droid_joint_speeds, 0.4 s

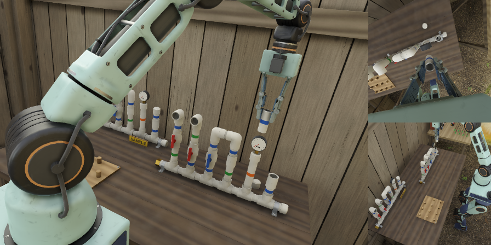R joints 28 36 4 62 -3 84 -19, 553 -259 350, -2 0 -100, -10 -100 1, 26. Torso joints 395. Base. Camera -177 -302 564, 85 36 -37, 43 -89 12

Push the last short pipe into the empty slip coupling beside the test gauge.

[0.12, 0.53, -0.04, -0.49, 0.01, -0.04, -0.11, 0.90, 0.000, 0.000, 0.000, 0.000]
